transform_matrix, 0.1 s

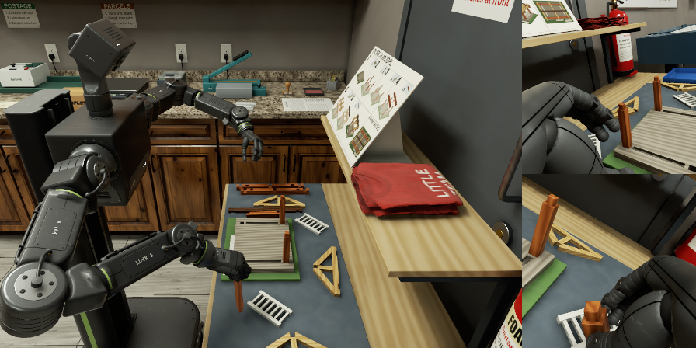R 421 -244 130, 18 24 -96, 98 -5 17, 15, tips 12 24 106, 18 51 106, 3 53 105, -8 34 56, -18 33 50. L 444 256 207, -13 -64 -76, -77 55 -32, 34, tips 12 -16 104, 20 -63 105, 5 -63 105, -8 -33 55, -18 -33 50. Base. Camera 481 -918 812, 0 87 -50, 100 0 0
right matrix: 0.004 0.984 0.176 0.421 0.971 -0.046 0.236 -0.244 0.240 0.170 -0.956 0.130; gripper: 0.015; thumb: 0.012 0.024 0.106; index: 0.018 0.051 0.106; middle: 0.003 0.053 0.105; ring: -0.008 0.034 0.056; little: -0.018 0.033 0.050
left matrix: -0.621 -0.773 -0.132 0.444 -0.544 0.546 -0.637 0.256 0.564 -0.324 -0.760 0.207; gripper: 0.034; thumb: 0.012 -0.016 0.104; index: 0.020 -0.063 0.105; middle: 0.005 -0.063 0.105; ring: -0.008 -0.033 0.055; little: -0.018 -0.033 0.050
base: 0.000 0.000 0.000

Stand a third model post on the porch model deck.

right matrix: -0.001 0.986 0.164 0.422 0.900 -0.071 0.431 -0.206 0.437 0.148 -0.887 0.147; gripper: 0.000; thumb: 0.013 0.030 0.105; index: 0.017 0.046 0.105; ring: -0.008 0.034 0.055
left matrix: -0.621 -0.773 -0.132 0.443 -0.544 0.546 -0.637 0.256 0.564 -0.324 -0.760 0.207; thumb: 0.012 -0.016 0.105; index: 0.021 -0.063 0.105; ring: -0.009 -0.034 0.055
